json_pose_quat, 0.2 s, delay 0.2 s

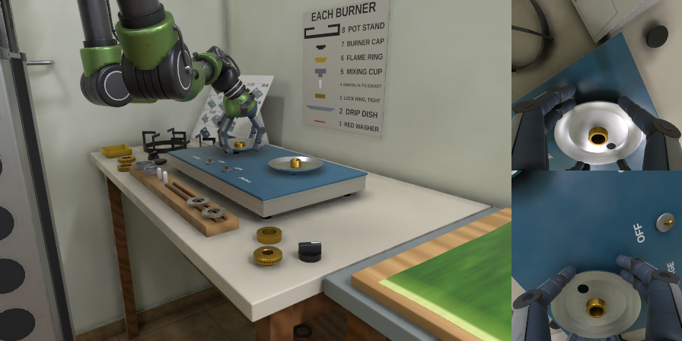R 421 192 904, -1 -1 -100, -99 16 1, 61, tips 0 -39 146, 12 36 146, -12 42 147. L 466 339 907, 0 1 -100, 89 -45 0, 61, tips 0 40 146, 12 -38 147, -12 -38 146. Base. Camera 54 -797 1131, 37 89 -27, 92 -39 -3
{"right": {"position": [0.421, 0.192, 0.904], "rotation": [0.004, 0.649, -0.761, 0.000], "gripper": 0.061, "thumb": [0.000, -0.039, 0.146], "index": [0.012, 0.036, 0.146], "middle": [-0.012, 0.042, 0.147]}, "left": {"position": [0.466, 0.339, 0.907], "rotation": [0.002, -0.851, -0.526, -0.002], "gripper": 0.061, "thumb": [0.000, 0.040, 0.146], "index": [0.012, -0.038, 0.147], "middle": [-0.012, -0.038, 0.146]}, "base": [0.000, 0.000, 0.000]}

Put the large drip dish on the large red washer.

{"right": {"position": [0.419, 0.188, 0.904], "rotation": [0.002, 0.652, -0.758, -0.001], "gripper": 0.053, "thumb": [0.000, -0.035, 0.146], "index": [0.012, 0.033, 0.146], "middle": [-0.012, 0.037, 0.147]}, "left": {"position": [0.468, 0.344, 0.906], "rotation": [-0.001, -0.850, -0.527, 0.001], "gripper": 0.053, "thumb": [0.000, 0.037, 0.145], "index": [0.012, -0.039, 0.147], "middle": [-0.012, -0.027, 0.145]}}
